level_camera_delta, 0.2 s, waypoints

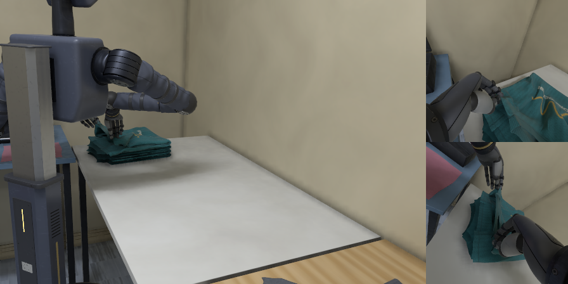R -432 475 1709, 3 100 9, -22 -8 97, 0, tips 13 44 122, 16 59 126, 3 58 126, -12 51 121, -28 53 109. L -546 455 1884, 66 73 17, 24 0 -97, 0, tips 14 -50 120, 24 -56 125, 4 -56 124, -12 -51 122, -28 -53 109. Base. Camera 603, 1 27 96, 100 -5 0

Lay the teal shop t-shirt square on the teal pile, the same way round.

R485504505501500499501t506527485i504478491m501489495l500501500 L490502510499499501500t505480488i497518492m501507497r500500500l500500500 B500500500
